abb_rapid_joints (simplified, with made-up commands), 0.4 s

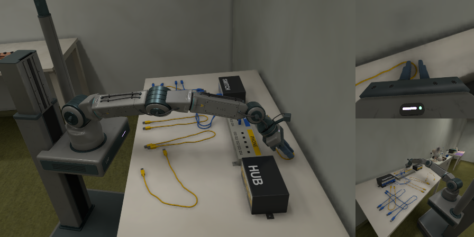R joints 8 73 29 36 -42 37 -161, 921 -3 32, 64 -3 -77, -3 -100 1, 20. Torso joints 408. Base. Camera 755 -984 816, -22 81 -54, 97 21 -8
MoveAbsJ [8.0,72.8,29.3,36.0,-41.9,36.8,-161.2], v10, fine, tool0;
g_MoveTo 19.7;
Set_torso [407.5];
Set_base [0.0,0.0,0.0];

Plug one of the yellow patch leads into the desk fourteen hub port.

MoveAbsJ [8.0,73.9,28.7,36.4,-42.3,35.2,-160.6], v50, fine, tool0;
